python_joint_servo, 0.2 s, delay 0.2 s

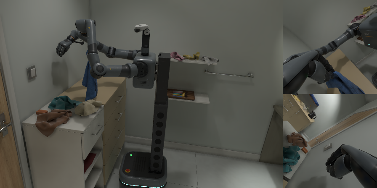R joints 86 25 -34 66 80 -67 -35, 717 69 1315, 41 20 -89, 15 95 28, 0, tips 16 44 120, 24 55 125, 6 52 126, -13 51 121. L joints 76 51 -12 100 121 -103 -14, 458 89 1394, -2 -13 -99, 8 99 -13, 0, tips 15 -39 124, 24 -50 125, 6 -52 125, -13 -48 121. Torso joints 722. Base. Camera -65 1776 1735, 7 -92 -38, -99 -9 5
right.servo_j([1.495, 0.443, -0.590, 1.143, 1.392, -1.178, -0.608])
right.gripper.move(0.000)
right.move_thumb(0.016, 0.044, 0.120)
right.move_index(0.024, 0.055, 0.125)
right.move_middle(0.006, 0.052, 0.126)
right.move_ring(-0.013, 0.051, 0.121)
left.servo_j([1.335, 0.897, -0.212, 1.744, 2.109, -1.796, -0.244])
left.gripper.move(0.000)
left.move_thumb(0.015, -0.039, 0.124)
left.move_index(0.024, -0.050, 0.125)
left.move_middle(0.006, -0.052, 0.125)
left.move_ring(-0.013, -0.048, 0.121)
torso.move(0.722)
base.move(0.000, 0.000, 0.000)

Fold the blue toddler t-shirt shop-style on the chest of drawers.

right.servo_j([1.495, 0.443, -0.590, 1.144, 1.392, -1.178, -0.608])
right.move_thumb(0.016, 0.043, 0.120)
right.move_index(0.024, 0.054, 0.125)
left.move_thumb(0.023, -0.078, 0.102)
left.move_index(0.022, -0.027, 0.113)
left.move_middle(0.006, -0.041, 0.119)
left.move_ring(-0.012, -0.048, 0.120)
